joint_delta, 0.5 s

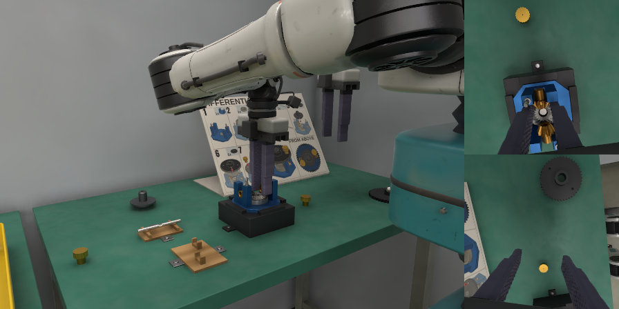R joints 106 37 -106 89 -78 84 -24, 510 -200 182, 0 0 -100, -96 29 0, 66. L joints 76 15 -81 79 -104 92 -26, 502 42 83, 0 0 -100, -100 -2 0, 27. Torso joints 379. Base. Camera -154 526 351, 83 -51 -23, -53 -85 -1

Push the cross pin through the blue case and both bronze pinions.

R501500499500501499530474 L502501502503502503501515 B500500500
